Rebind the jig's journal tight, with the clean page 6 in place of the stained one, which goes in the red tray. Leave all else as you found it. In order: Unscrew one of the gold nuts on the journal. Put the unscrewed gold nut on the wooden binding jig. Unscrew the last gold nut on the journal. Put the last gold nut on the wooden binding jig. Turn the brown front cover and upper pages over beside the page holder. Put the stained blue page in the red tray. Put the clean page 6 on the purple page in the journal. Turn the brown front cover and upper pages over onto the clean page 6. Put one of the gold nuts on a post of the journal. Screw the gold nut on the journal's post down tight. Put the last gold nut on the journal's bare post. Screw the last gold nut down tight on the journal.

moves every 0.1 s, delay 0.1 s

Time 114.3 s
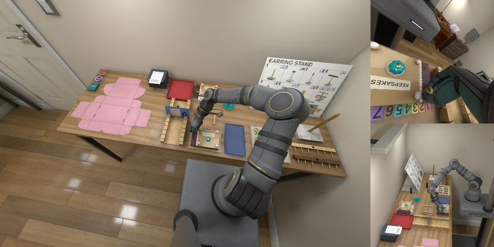C559 R514666339500600500428500431012t513526604i518553605m503550605e569575309 E509560

R501500500500483500500
R501500500500477500500t501516495i499491497m500494498
R501500500500471500500t501518494i499489496
R501500500500467500500t499517494
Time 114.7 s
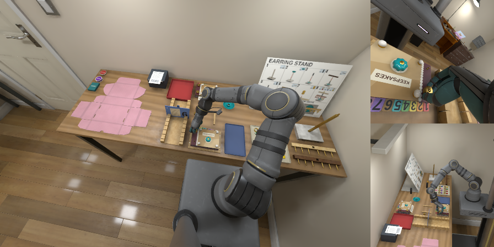C559 R514666339500600500439500421012t514526604i517553605m503549605e567576311 E509560

R501500500500461500500t498519493i500487495
R501500500501455500500t497520492i500485495m501494497
R501500500501451500500t497521492
R501500500501449499500t497521492
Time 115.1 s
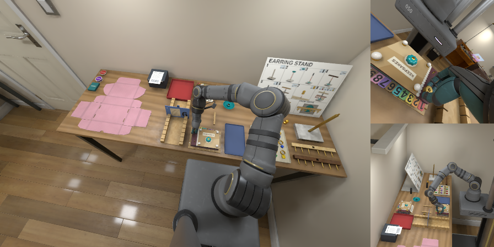C559 R514666339500600500478500402012t516526604i518553605m503549605e561580315 E509560

R501500500500449499500
R501500500500449499500
R501500500500449500500t497519493i500487495
R500500500500449500500t497521492i500485495m501493497
